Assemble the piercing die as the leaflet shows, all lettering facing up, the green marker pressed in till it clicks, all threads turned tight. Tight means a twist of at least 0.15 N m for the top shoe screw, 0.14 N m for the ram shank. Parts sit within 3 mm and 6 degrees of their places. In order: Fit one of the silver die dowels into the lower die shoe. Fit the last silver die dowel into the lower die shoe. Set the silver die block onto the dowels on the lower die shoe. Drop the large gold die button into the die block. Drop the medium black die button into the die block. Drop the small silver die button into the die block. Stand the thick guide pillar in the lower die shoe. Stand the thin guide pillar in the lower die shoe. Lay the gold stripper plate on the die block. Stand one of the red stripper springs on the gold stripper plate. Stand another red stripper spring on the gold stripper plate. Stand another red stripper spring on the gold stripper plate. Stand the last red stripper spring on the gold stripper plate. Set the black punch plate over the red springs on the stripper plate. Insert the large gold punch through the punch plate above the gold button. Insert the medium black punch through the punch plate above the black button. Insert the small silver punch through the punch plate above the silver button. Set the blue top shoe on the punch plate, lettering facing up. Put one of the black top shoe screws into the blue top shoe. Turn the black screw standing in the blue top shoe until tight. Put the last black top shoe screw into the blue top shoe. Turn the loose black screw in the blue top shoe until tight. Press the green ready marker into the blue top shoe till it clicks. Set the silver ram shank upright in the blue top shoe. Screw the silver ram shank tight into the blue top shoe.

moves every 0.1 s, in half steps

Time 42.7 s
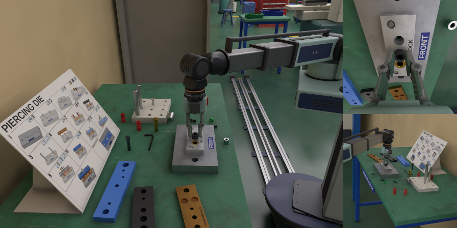C527 R516617446500600498600499492020e537562460

R500512500
R500508500
hold
hold
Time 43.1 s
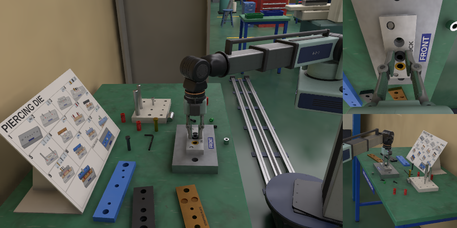C527 R516619446500600498600500492020e537564460

hold
R500500500500500500510
R500500500500500500508
hold
hold
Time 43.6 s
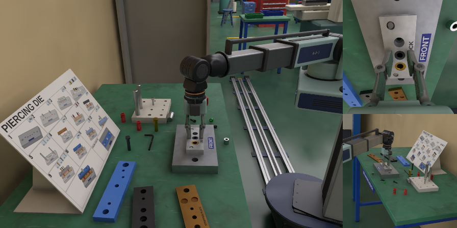C527 R516619446500600498600500492028e537564460

R500488500
R500466500
R519454506
R552456515
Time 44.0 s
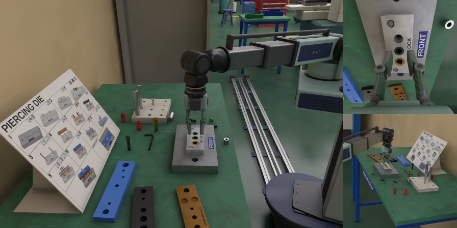C527 R517613446500600498600500492028e537560460

R587476525502500501504
R606498529
R611518533502500501506
R609534532503500499500
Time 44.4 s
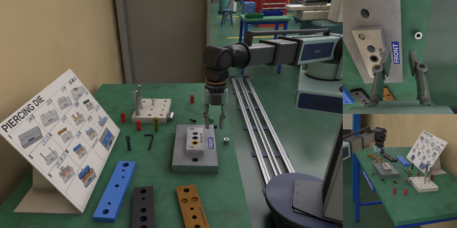C527 R533612450500600499600500492034e553558465

R589544525
R556550515
R523544508
hold
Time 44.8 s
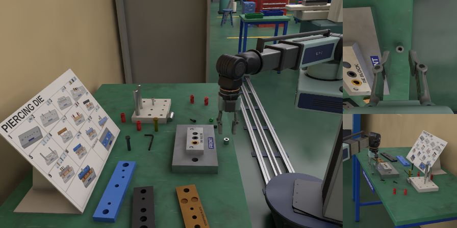C527 R545621454500600500600500492034e565565468

hold
hold
hold
R500516500500500500497
R501530498
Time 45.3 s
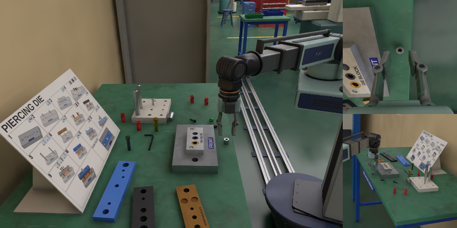C527 R545623454500600500600500492034e565567469

R501540498
R501536498
R500524500
hold
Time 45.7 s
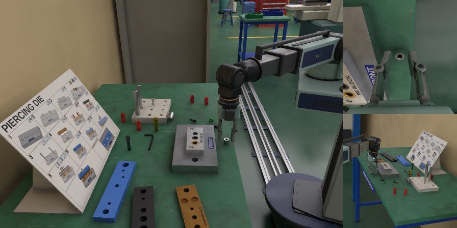C527 R545629454500600500600500492031e565572468

hold
hold
R500498500500500500478
hold
R500500500
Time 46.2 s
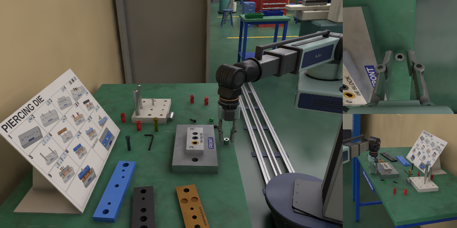C527 R545628454500600500600500492018e565572468

hold
R500498500
R500478500
R496452501
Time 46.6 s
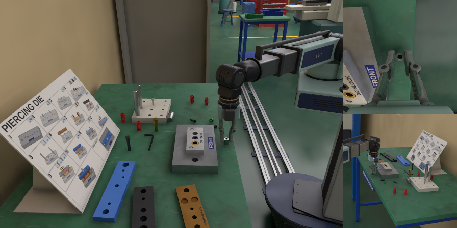C527 R545628454500600500600500492017e565571468

R475426498
R448414497
R417424495
R394440494
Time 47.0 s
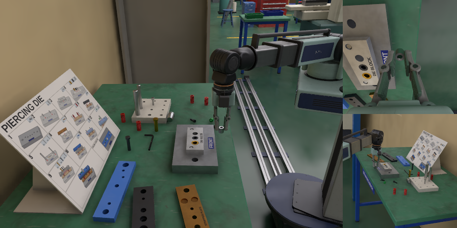C527 R537614453500600500600500492017e558560468

R382460492
R384476493
R417506495
R454530497
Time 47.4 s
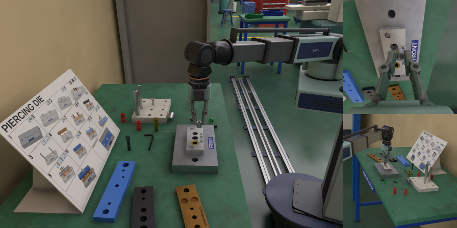C527 R518609452501600500600499492017e539556465

R485532499
R498518499
hold
hold
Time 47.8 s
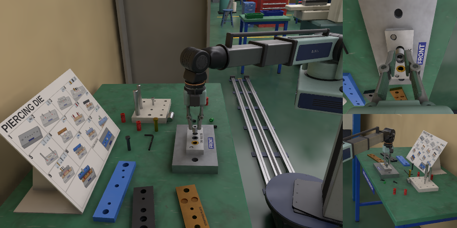C527 R517614452500600500600500492017e538559465

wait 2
R500504500
R500508500
R500510500
R500510500
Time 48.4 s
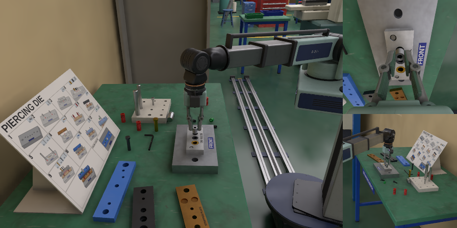C527 R517615452500600500600500492017e538560465

R500510500
R500512500
R500512500
R500514500
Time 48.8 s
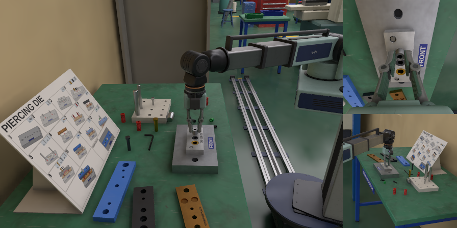C527 R517617452500600500600500492017e538562465

R500512500
R500512500
hold
hold
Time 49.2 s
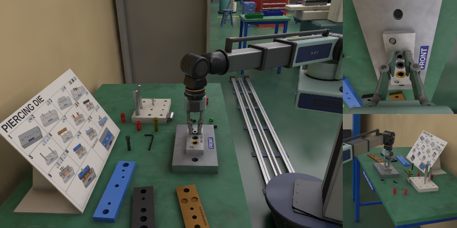C527 R517619452500600500600500492017e538564465

hold
hold
R500500500500500500510
R500500500500500500508
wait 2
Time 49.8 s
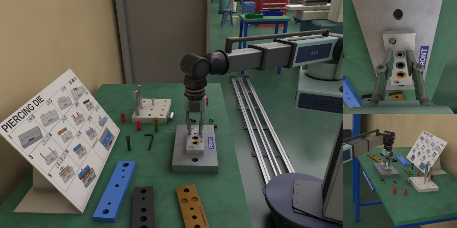C527 R517619452500600500600500492025e538564465

hold
hold
R500486500
R500462500
R485438512
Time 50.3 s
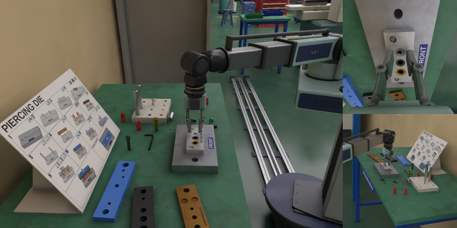C527 R516615452500600500600500492025e538562465

R463424534
R436430559500500500503
R418442576
R409454583500500500505
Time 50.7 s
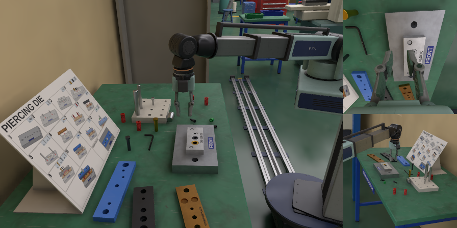C527 R506603462500600500600500492030e529551472

R406460587
R405462588
R405462588
R405460588502500501503
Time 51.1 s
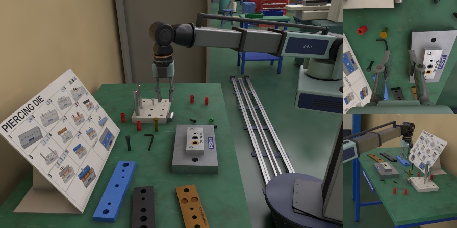C527 R489597477500600500600500492032e514545484

R405460588
R405462588
R405462588
R406466587500500500503
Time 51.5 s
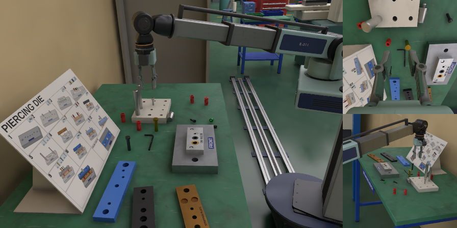C527 R473590493500600500600500492035e498539497

R406472587
R421494571
R451522547
R478536520
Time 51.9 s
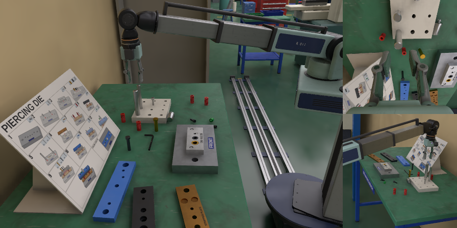C527 R460590504501600500600499492036e484537508

hold
hold
R500502500
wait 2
R500518500500500500497
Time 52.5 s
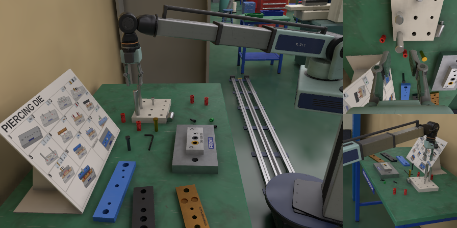C527 R460592504500600500600500492036e484540509

R500534500
R500546500
R500544500
R500542500
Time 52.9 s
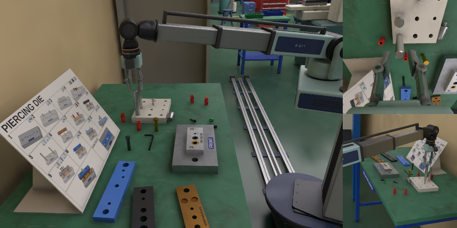C527 R460598504500600500600500492033e484545509

R500540500
R500538500
R500532500
R500524500
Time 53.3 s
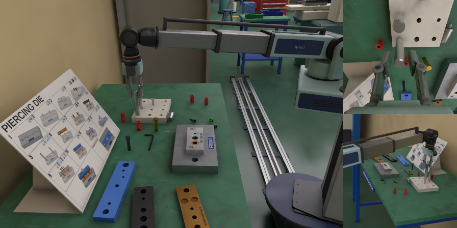C527 R460605504500600500600500492033e484551509

hold
hold
hold
R500500500500500500478
hold
